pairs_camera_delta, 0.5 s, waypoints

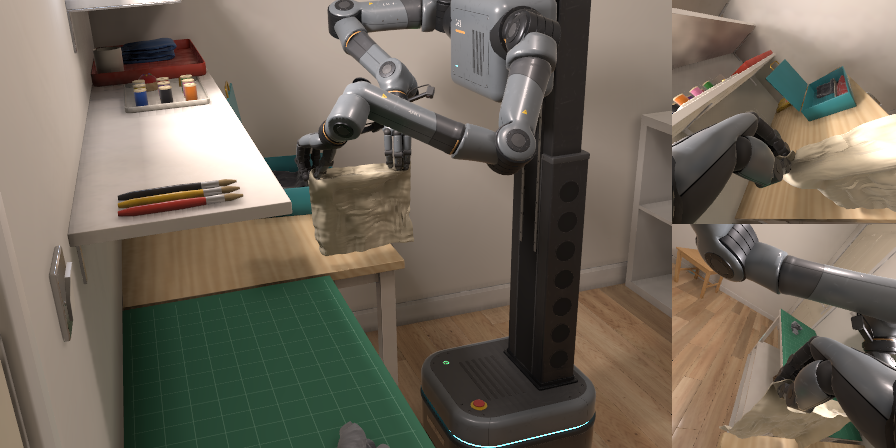R 158 -144 1775, 5 96 26, -8 26 -96, 0, tips 14 46 120, 24 54 124, 6 57 124, -13 51 121. L -42 -115 1729, -9 82 56, 60 50 -63, 0, tips 16 -47 121, 24 -56 124, 6 -56 124, -13 -51 121. Base. Camera 1581, -6 -92 -38

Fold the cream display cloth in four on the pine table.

R: position x=-7 y=+19 z=+42 rotation rx=+0.1 ry=+0.0 rz=-0.3 grip=+1 thumb thumb_x=+5 thumb_y=+16 thumb_z=-8 index index_x=-1 index_y=-12 index_z=-5 middle middle_x=+0 middle_y=-7 middle_z=-3 ring ring_x=+0 ring_y=+0 ring_z=+0 | L: position x=-12 y=+17 z=+39 rotation rx=+0.0 ry=+0.0 rz=+0.0 thumb thumb_x=+3 thumb_y=-16 thumb_z=-8 index index_x=-1 index_y=+14 index_z=-6 middle middle_x=+0 middle_y=+5 middle_z=-2 ring ring_x=+0 ring_y=+0 ring_z=+0 | base forward=+0 left=+0 turn_left=+0.0
